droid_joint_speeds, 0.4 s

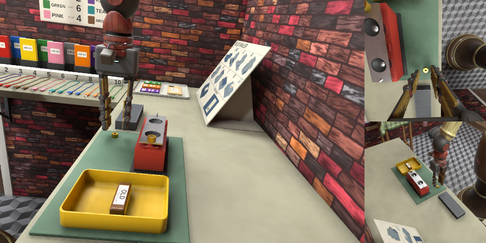R joints -18 23 36 89 0 31 -93, 561 176 51, 0 0 -100, -93 -36 0, 32. Torso joints 251. Camera 884 -328 286, -27 90 -35, 94 33 12

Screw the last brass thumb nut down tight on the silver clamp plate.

[0.00, 0.07, 0.03, -0.03, 0.00, -0.06, 0.00, 0.95, 0.000]
